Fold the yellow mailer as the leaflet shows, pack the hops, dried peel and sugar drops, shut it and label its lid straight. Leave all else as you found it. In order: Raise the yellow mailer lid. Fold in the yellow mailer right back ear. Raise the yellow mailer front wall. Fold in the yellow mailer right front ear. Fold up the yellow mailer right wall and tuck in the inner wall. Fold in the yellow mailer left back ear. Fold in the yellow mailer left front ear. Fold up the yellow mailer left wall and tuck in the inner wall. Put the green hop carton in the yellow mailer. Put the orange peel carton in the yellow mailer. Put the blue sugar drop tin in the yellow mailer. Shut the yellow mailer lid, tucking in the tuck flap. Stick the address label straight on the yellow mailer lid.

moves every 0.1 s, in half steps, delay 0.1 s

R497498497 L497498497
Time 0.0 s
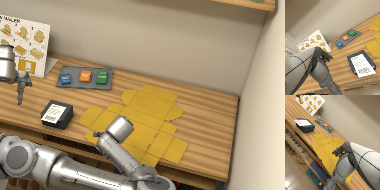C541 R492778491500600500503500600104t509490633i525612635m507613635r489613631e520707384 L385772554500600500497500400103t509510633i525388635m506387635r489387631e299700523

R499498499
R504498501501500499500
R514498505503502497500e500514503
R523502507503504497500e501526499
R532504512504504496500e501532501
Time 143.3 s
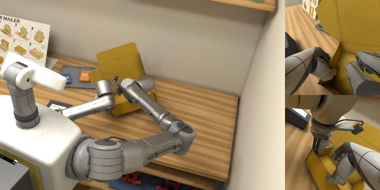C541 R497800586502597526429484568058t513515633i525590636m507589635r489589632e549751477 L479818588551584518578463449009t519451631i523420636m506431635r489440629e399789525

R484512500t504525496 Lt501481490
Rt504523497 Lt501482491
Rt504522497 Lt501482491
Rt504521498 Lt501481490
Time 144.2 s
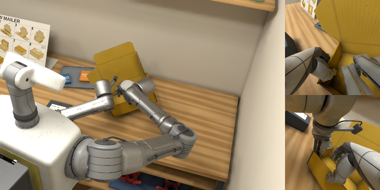C541 R496801582499597524432482571054t513518634i525588635m507588635r489586632e550752474 L479818587553583517576462448008t518452631i523421636m506433635r489440629e398789524

R518500452490518511500t499497500m500498500r500501500 Lt502480490i499526493m500508497
R517498455490518511500t499493500m500498500 Lt502479489i499524493
R512498458487520510500i500499500m500498500r500501500 L498500497502504499500t502478489i499522493
R509496462485526509500t499496500 L499500498505502504500t502478489i499520494
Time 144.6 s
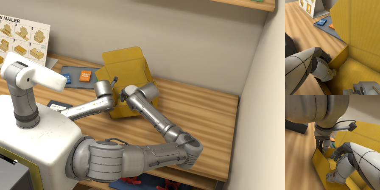C541 R500801573494598517443482580053t513517634i525586635m506586635r489586632e555756466 L480818586555582516575461447005t518452631i525428636m506434635r489440629e397790524

R507494465483530510500t500499500r500499500 L501500497508502509500t502480490i498517495
R508494467483530510500t500506500i500497500m500499500 L502500496511502510500t502480490
R508494467483530510500t500501500i500499500 L501502495511502510500t503478489i498519494
R508494467483530510500t500502500i500499500r500499500 L501502495509500511500t503478489
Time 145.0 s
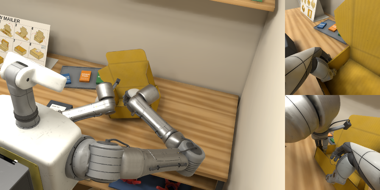C541 R502800565489599507463489592051t513518634i525584636m506585635r489585632e556759460 L481818586550584520576469444005t518452631i525428636m506434635r489440629e398789524

R509492469485530509500t500506499i500495499m500497499r500494500 L501502495509500511500t503478489m500508497
R507492473486530511500t501511499i499493499m500496499r500497500 L502502496511502510500t503478489
R505492478485530514500t500510499 L501504495511502510500t503478489
R506494482483528515500t500504500i500497500m500497500r500495500 L500504496511500510500t503478489
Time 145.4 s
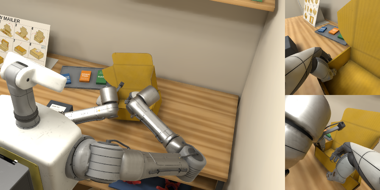C541 R504799559481598500485497599040t514525633i524579635m506583635r489581632e557761456 L481818585543587525578479441004t518452631i525428636m506434635r489440629e401788524

R503494486486528516500t499501500i500498500m500497500r500496500 L500506496510500508500t503478489
R504494488486528516500t499494501i501503501m500499501r500500499 L500506496510502508500t503478489
R504494488486528516500t499495501i500502501m500499501r500500499 L500506496511502510500t504477489
R506492487486530516500 L500506496511502510500e506494506
